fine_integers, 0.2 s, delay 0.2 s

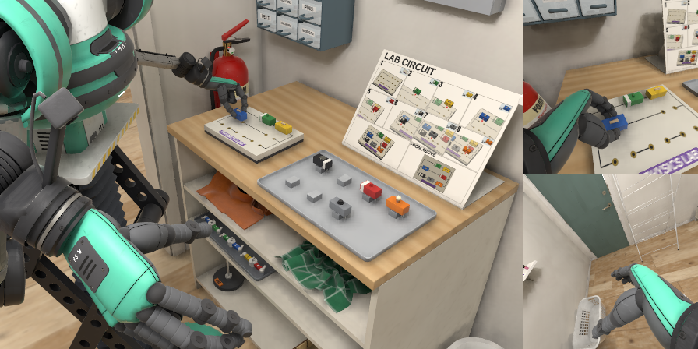R 347 -447 424, 71 49 -51, 43 -87 -23, 96, tips 15 -12 123, 21 106 124, 4 106 125, -13 107 122, -28 104 102. L 190 628 62, 41 -33 -85, -68 -73 -5, 21, tips 15 -29 124, 23 -64 125, 7 -64 125, -10 -42 56, -22 -42 51. Base. Camera 434 -776 766, -10 83 -56, 99 11 -2
34719,-44677,42430,-23861,-3977,-12477,9600,1494,-1202,12307,2111,10564,12424,394,10633,12533,-1255,10668,12163,-2815,10436,10223,19032,62761,6228,26747,-10666,7839,2063,1472,-2852,12422,2340,-6434,12516,657,-6395,12545,-1040,-4241,5595,-2184,-4158,5122,0,0,0

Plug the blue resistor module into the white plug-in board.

34743,-44649,42438,-23864,-3979,-12474,9600,1492,-1200,12307,2112,10562,12425,393,10631,12533,-1256,10666,12164,-2816,10434,10224,19044,62769,4497,26754,-10645,7813,498,1924,-6413,10817,2140,-4634,11916,557,-4541,11642,-1062,-4268,5558,-2110,-4067,5206,1,-4,-5
